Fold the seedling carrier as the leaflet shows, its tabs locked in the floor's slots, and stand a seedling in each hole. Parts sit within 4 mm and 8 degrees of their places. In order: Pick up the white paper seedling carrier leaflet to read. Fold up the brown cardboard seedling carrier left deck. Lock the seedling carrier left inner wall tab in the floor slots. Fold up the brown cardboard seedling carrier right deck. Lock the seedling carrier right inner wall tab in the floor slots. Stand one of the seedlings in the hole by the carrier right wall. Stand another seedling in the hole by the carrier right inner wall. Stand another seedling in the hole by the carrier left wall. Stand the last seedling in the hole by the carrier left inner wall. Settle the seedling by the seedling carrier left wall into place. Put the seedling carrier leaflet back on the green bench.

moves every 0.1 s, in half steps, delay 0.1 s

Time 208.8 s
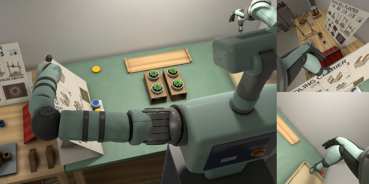C553 R614753535500600500470500596077t513494605i518584606m503584605e673725462 L411762448521587545590465526032t512483604i518438605m503438605e441691366

L515522507t500495500m500504500
L518526508t500496500i500504500m500504500
L519528506t500496500i500504500m500504500
L520528504t500496500i500504500m500504500
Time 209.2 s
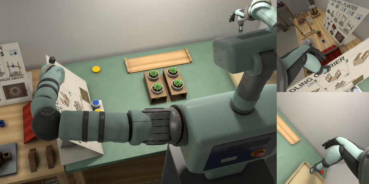C553 R614753535500600500470500596077t513494605i518584606m503584605e673725462 L414767450521587545590465525023t513478604i518443605m503442605e440694368

L518524504i500504500m500504500
L512512502t500497500i500504500m500504500
Lt500496500i500504500m500504500
Lt500496500i500504500m500505500
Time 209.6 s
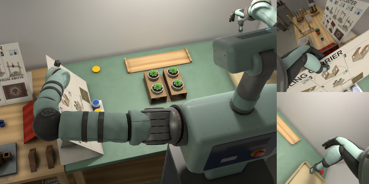C553 R614753535500600500470500596077t513494605i518584606m503584605e673725462 L417773451521587545590465525014t513474604i518447605m503447605e440697369

Lt500496500i500504500m500505500
Lt500496500i500504500m500505500
Lt500496500i500505500m500505500
Lt500496500i500505500m500505500
